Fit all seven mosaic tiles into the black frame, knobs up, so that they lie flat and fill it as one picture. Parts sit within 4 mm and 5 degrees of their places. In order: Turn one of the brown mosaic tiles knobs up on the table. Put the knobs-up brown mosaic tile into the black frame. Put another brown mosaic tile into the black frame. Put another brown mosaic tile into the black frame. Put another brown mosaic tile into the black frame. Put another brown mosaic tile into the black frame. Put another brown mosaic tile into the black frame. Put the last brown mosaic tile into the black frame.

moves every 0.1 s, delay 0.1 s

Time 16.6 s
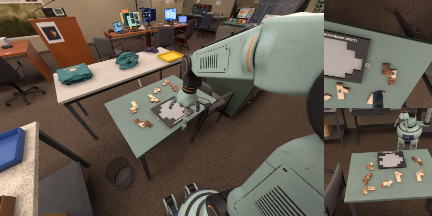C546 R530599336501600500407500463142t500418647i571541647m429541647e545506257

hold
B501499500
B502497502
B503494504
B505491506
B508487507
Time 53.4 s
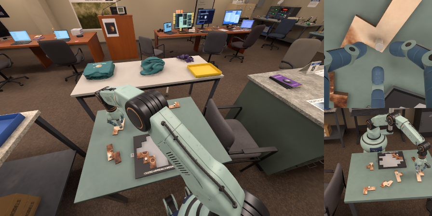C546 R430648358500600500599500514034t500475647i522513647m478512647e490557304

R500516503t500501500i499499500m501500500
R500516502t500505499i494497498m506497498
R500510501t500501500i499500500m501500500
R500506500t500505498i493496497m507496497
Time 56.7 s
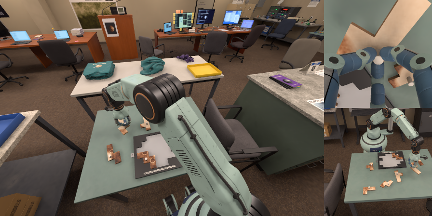C546 R444640353501600500564499577006t500489646i510506646m490505645e501541299

R526500491499465500500
R525500491500466500500
R525499491500465499500
R526499491499465499500
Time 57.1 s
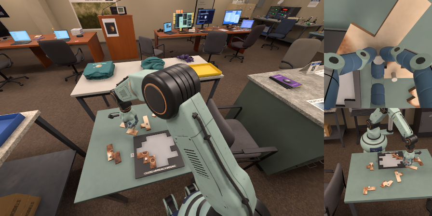C546 R455640349501600500517500599006t500489646i510506646m490505645e507533296

R526500491499465499500
R525500491499465500500
R525500491499465500500i478487484m521489486
R526499491499465500500
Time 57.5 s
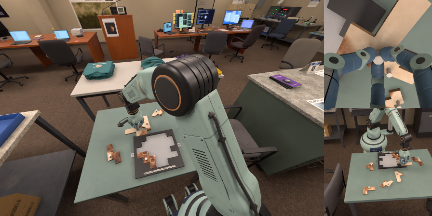C546 R466640345501600499465501594006t500489646i510506646m490505645e513527293

R525499491500465499500
R526500491500465499500
R525500491499465499500
R525499491499465500500
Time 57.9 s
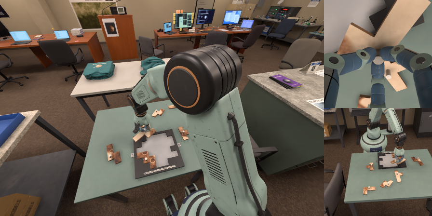C546 R477640341502600500423502563006t500489646i510505646m490505645e519522290

R525500491499465500500
R526500491499465499500
R525500491499466499500
R525502491499467500500
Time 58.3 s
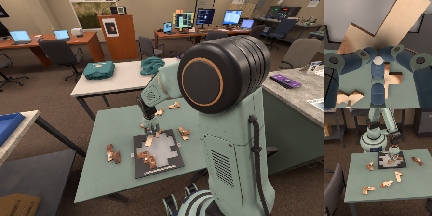C546 R488640337502600499401502515006t500489646i510505646m490505645e525519286

R524510492499473500500
R521518493499482499500
R514521495500491499500
R506520497
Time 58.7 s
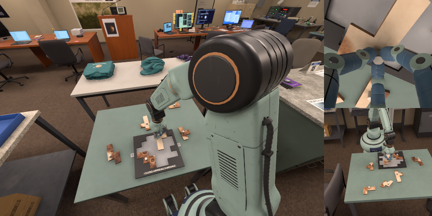C546 R498644333503600498403502476006t500489646i510505646m490505645e528517285

R502513499
hold
hold
R500500500
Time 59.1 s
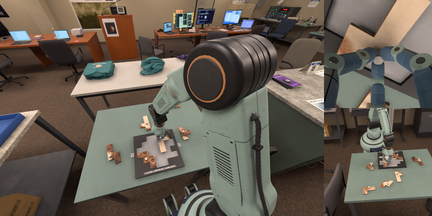C546 R500650332503600499404502474006t500489646i510505646m490505645e527519288

hold
R499500500499501499500
R498500500499503499500
R499502500499502499500
R500503500
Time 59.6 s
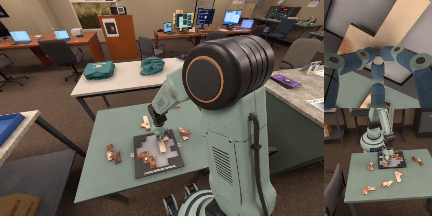C546 R500650332504600498403503476006t500489646i510505646m490505645e526519289

R500504500
R500505500
R500506500
R500506500
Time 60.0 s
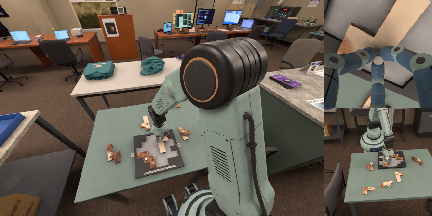C546 R500652332504600497403504476006t500489646i510505646m490505645e525520290

R500505500
hold
R500500500
hold
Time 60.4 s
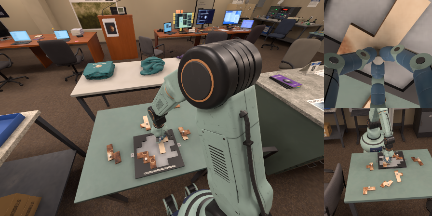C546 R500653332504600497403503476006t500489646i510505646m490505645e525521291

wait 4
Rt500514493i483490489m516492491
Rt500505498i494496497m506497498
Rt500499500i501500500m499500500
Rt500497500i502501500m498501500
Rt500496499i503502499m496502499
hold
Rt500498500i502501500m498501500
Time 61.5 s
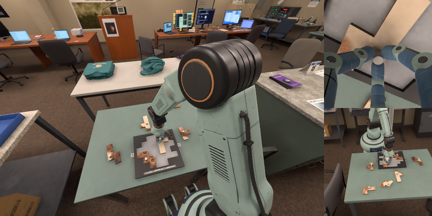C546 R500653332504600497403504476012t500486646i512507646m488507646e525521291

Rt500498501i502501501m499501501
Rt500498501i502501501m499501501
Rm499501501
Rt500499500i501501500
Rt500499500m499501500
hold
R500498500t500494500i505503500m494503500
R500488500t500493500i506504500m494503500
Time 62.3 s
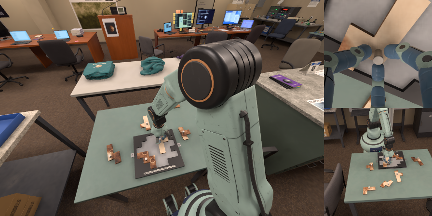C546 R500653332504600497403504476020t500482646i516509646m485509646e525521291

R502478501
R512474504500501501500
R523476509
R535488513501501501500
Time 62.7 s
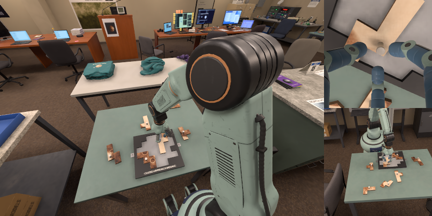C546 R502646333504600497403503477033t500475646i521512646m479512646e529517286

R542499516501501501500
R545505517501502501500
R546506517
R544507515501501500500
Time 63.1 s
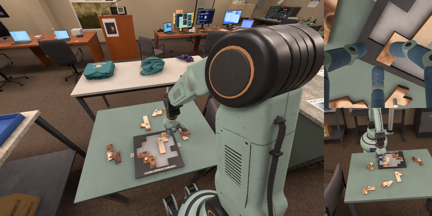C546 R518643339501600498402501479034t500475646i522513646m479512646e536516286

R540508514501501500500
R533508512501501500500
R526507510501501500500
R514505505501501500500
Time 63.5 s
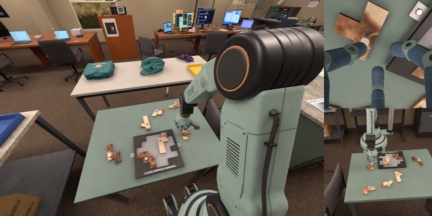C546 R535646345500600499402500480034t500475646i522513646m479512646e541517290

R505502502
hold
hold
R500509499
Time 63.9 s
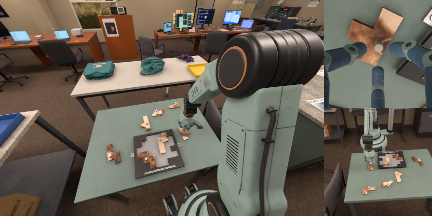C546 R539648346499600500402499481034t500475646i522513646m479512646e542518292

R500517499
R500516500t500505499i494497498m506497498
R500512500t500502500i498499500m502499500
R500507499t500506498i492495497m508496497
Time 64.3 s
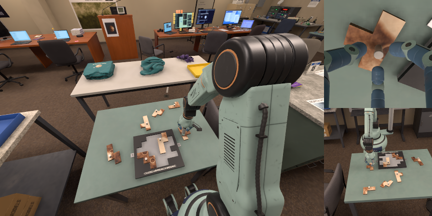C546 R539653346500600500402500481031t500476646i520512646m480512646e542520295

Rt500499501i502501501m499501501
Ri502501501
Rt500502501i499500502m501499502
Rt500505500i498498501
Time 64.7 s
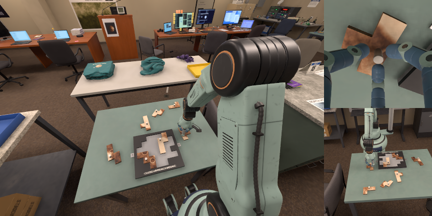C546 R539655346500600500402500481026t500478646i518511646m482510646e541521296

Rt500505500i496498500m504498500
Rt500505500i496497500m505497500
Rt500505500i496498500m505497500
Rt500505500i496498500
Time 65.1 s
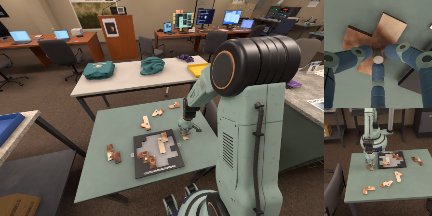C546 R539654346500600500402500481018t500484647i515509647m486508647e541521296

Rt500505500i495497500m505497500
Rt500500499m501499500
Rt500504497i494497496m506496496
Rt500512494i486492491m515491490
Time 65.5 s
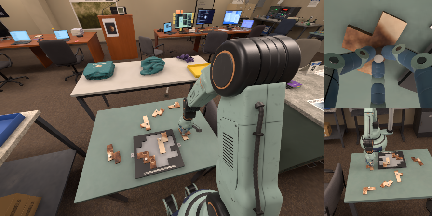C546 R539654346500600500402500481011t500487647i512507648m489507648e541521296

Rt500519490i479488485m523487484
Rt500519489i479488484m523487483
R500498500
R500493500t500517490i479488485
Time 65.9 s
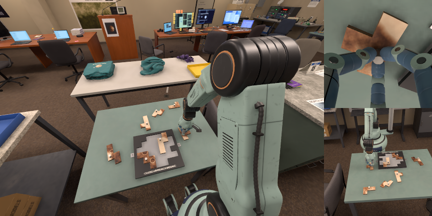C546 R539654346500600500402500481006t500489646i510506645m491506646e541521296

R500486500i480488486
R500478500
R500474501
R500483500
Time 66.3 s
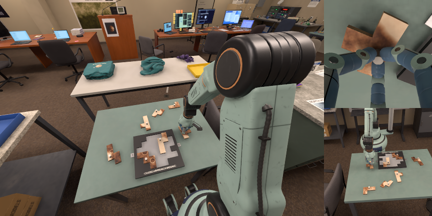C546 R539649346500600500402500481006t500489646i510506645m491505646e542518292

R500495500
hold
hold
R488495495500491500500
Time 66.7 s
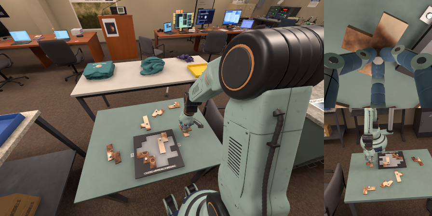C546 R539644346500600500402500481006t500489646i510506645m491505646e542517289

R476490489500482500500
R465489484501474500500
R458491481501469501500
R454494479500467501500
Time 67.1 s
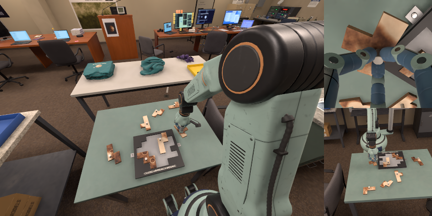C546 R530641342500600501409500458006t500489646i510506645m491505646e540514285

R453498478500466501500
R453500479501466501500
R453500479501466501500
R452500478501466501500
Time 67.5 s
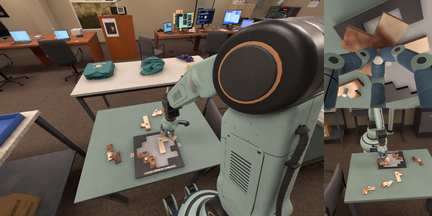C546 R510640334499600501440500420006t500489646i510506645m491505646e535513280

R453500479501466501500
R453500479501466501500
R455502479501468501500
R462511482500476501500
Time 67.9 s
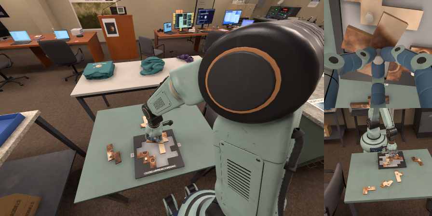C546 R490640325498600502488502401006t500489646i510506645m491505646e529514278

R471519487500486501500
R484523493500494501500
R494521497
R499513500
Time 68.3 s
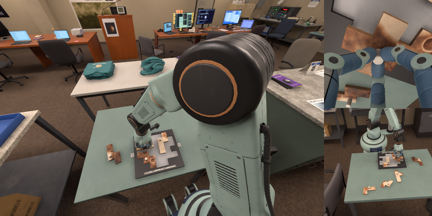C546 R477647319497600502513503401006t500489646i510506645m491505646e521517281

Rm522486484
hold
hold
hold
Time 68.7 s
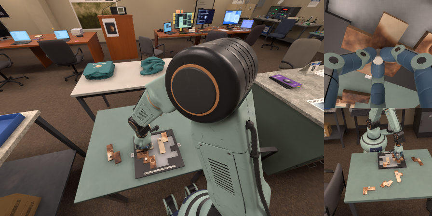C546 R477650319497600502513503401006t500489646i510506645m491505646e519519283

R500501500499500500500
R500502500
R500503500
R500504500
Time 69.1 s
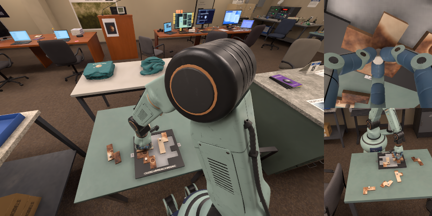C546 R477651319497600501513502401006t500489646i510506645m491505646e519519283

R500505500
R500505500
R500506500
R500506500
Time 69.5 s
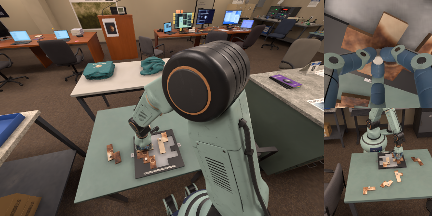C546 R477653319497600501513502401006t500489646i510506645m491505646e518520284

hold
R500500500
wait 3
Ri481488487
hold
Rt500513493i485491491m517489489
Rt500505498i495497498m506496497
Rt500499500i501501500m499500500
Rt500497500i502501500m497501500
Rt500496499i503502499m496502499
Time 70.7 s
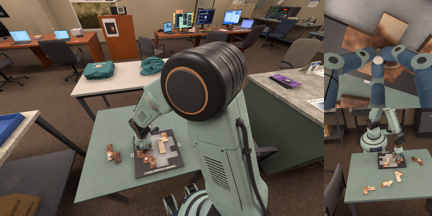C546 R477653319497600501513502401008t500488646i511506646m489506646e517521285

hold
Rt500498500i502501500m498501500
Rt500498501m498502501
Rt500498501i502501501
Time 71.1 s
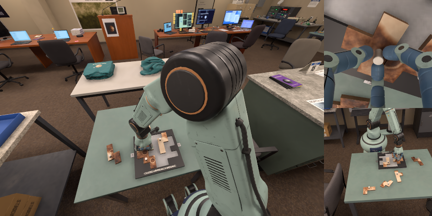C546 R477654319497600501513502401017t500483646i514508645m485508646e517521285

Ri502501501
Rt500498500m499501500
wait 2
R500486500t500494500i506503500m494503500
R497473499
R482472495500498499500
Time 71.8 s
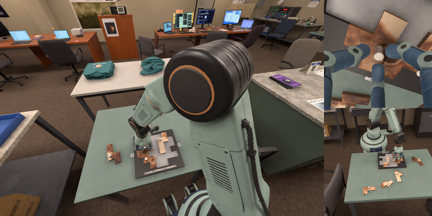C546 R477649319496600501512502401026t500478646i518510646m482511646e519520284

R466479491500495499500t500498500
R453491489499494499500
R449501488499494499500
R447505487499494499500
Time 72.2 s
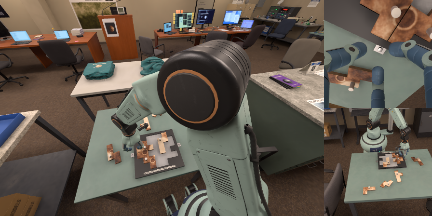C546 R461643315498600501519501402033t500475646i521512646m479512646e516519280

R447505486500494499500
R448506487500494499500
R451508488500494500500
R460509490499495500500
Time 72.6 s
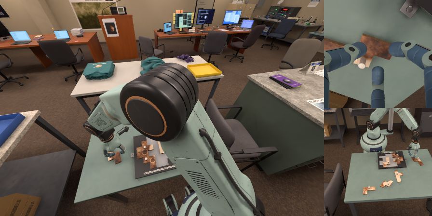C546 R438645310501600501528501404033t500475646i521512646m479512646e501527281

R469508492499496500500
R483505496500498501500
R495502499
R500500500
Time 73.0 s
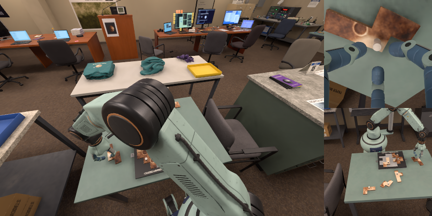C546 R428648308501600500532500405033t500475646i521512646m479512646e492535281

hold
R500501500
R500508501
R501515502
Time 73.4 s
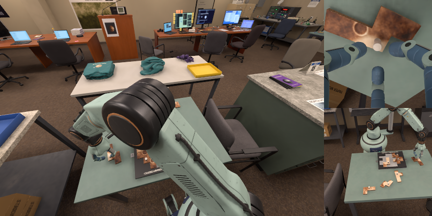C546 R427648308500600500532500405033t500475646i521512646m479512646e492534281

R501516502t500504499i494497498m506496498
R501512501t500502500i499499500m502499500
R500507500t500506498i492496497m508496497
Rt500499501i502501501m499501501
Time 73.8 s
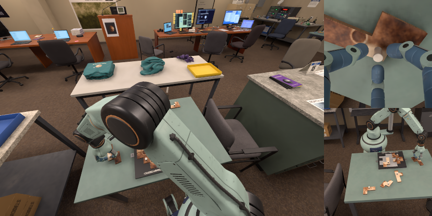C546 R428654308500600500532500405027t500478646i519510645m482510646e490537282

Rt500504499i494497498m506497498
Rt500502501i500500502m501499502
Rt500503501i499499502
Rt500502501i499500502m501499502
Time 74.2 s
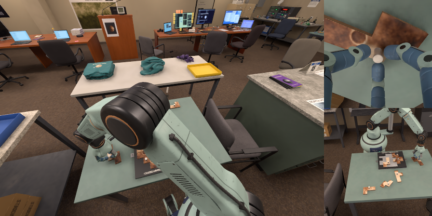C546 R428654308500600500532500405020t500481646i515509645m485509646e490537282

Rt500504500i497498500m504498500
Rt500505500i495497500m505497500
Rt500505500m505497500
Rt500504500i496498500m505497500
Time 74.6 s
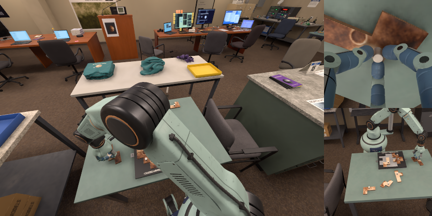C546 R428654308500600500532500405012t500486646i513507647m488507647e490537282

Rt500503499i496498498m505497498
Rt500510495i487492492m513492491
Rt500516490i479488485m521488484
R500499500t500518489i477487483m523487482
R500493500i478487484m521488484
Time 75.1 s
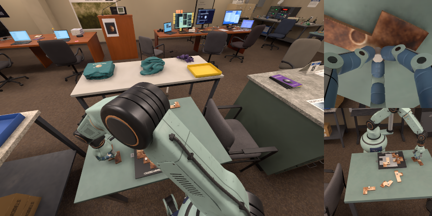C546 R428654308500600500532500405007t500488646i510506646m492505646e490537282

R500486500m520488486
R500477500
R500474500
R500483500
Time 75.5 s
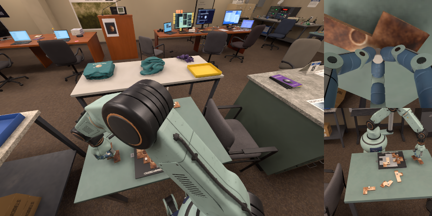C546 R428649308500600500532500405006t500488646i510506645m492505645e492535281

hold
hold
hold
R512495500500509500500
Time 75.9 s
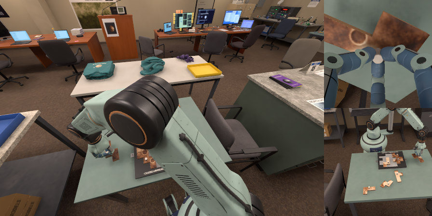C546 R428644308500600500532500405006t500488646i510506645m492505645e494533280

R526490500500519499500
R538488500499526499500
R545491501499531499500t500517490i479486485
R548495501499533499500
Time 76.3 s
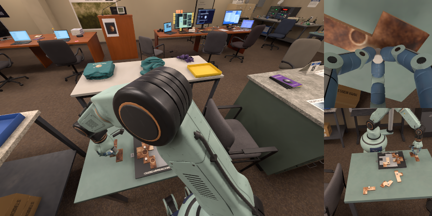C546 R437641308501600500509500400006t500488646i510506645m492505645e501527279

R549498501499534499500
R550499500500534498500
R550499500500534498500
R550499501500533498500
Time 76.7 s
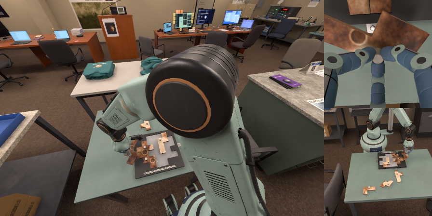C546 R459640308501600499459499409006t500488646i510506646m492505645e514519277

R550500501499534498500m519489487
R550500501499534498500
R549500501500533498500
R549500501500533498500
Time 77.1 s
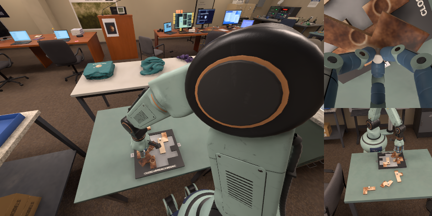C546 R480640308502600498419500441006t500488646i510506646m492505645e526513274

R548502501500532498500
R541510500500524498500
R530518500501514498500
R517522501i479485484
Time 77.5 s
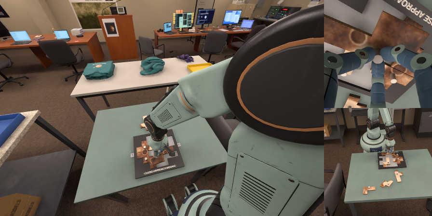C546 R500642308502600497402501481006t500488646i510506646m492505645e534510271

R507521501500502499500
R502513500
hold
hold
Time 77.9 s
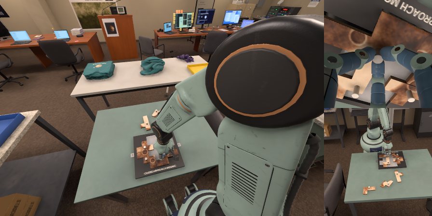C546 R505650308503600497401503487006t500488646i510505645m492505645e531512276

hold
R499500500499501499500
R499501501499502498500
R499503501499502498500
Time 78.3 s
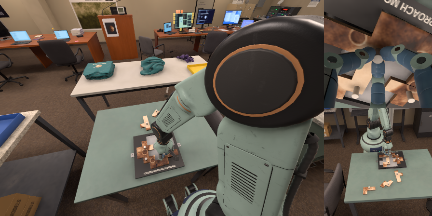C546 R505650308504600497401503487006t500488646i510505645m492505645e531513277

R499505500t501518489m518489487
R500506500
R500506500
R500505500
